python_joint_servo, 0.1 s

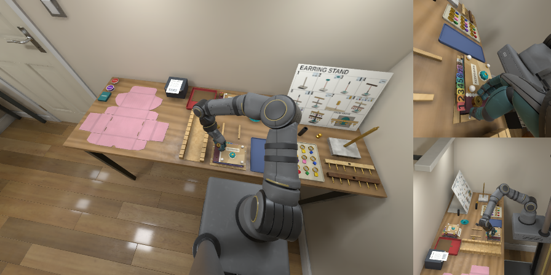R joints 4 61 53 94 -45 92 -163, 357 168 40, 0 0 -100, -64 -76 0, 29, tips 12 18 105, 18 61 106, 3 59 105. Torso joints 553. Base. Head 9 60. Camera 6 170 708, 50 8 -86, 16 -99 0
arm.servo_j([0.064, 1.057, 0.930, 1.639, -0.779, 1.598, -2.854])
arm.gripper.move(0.029)
arm.move_thumb(0.012, 0.018, 0.105)
arm.move_index(0.018, 0.061, 0.106)
arm.move_middle(0.003, 0.059, 0.105)
torso.move(0.553)
base.move(0.000, 0.000, 0.000)
head.move(0.165, 1.042)

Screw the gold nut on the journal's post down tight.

arm.servo_j([0.030, 1.038, 0.935, 1.688, -0.879, 1.610, -2.978])
arm.gripper.move(0.028)
arm.move_thumb(0.012, 0.019, 0.105)
arm.move_index(0.018, 0.060, 0.106)
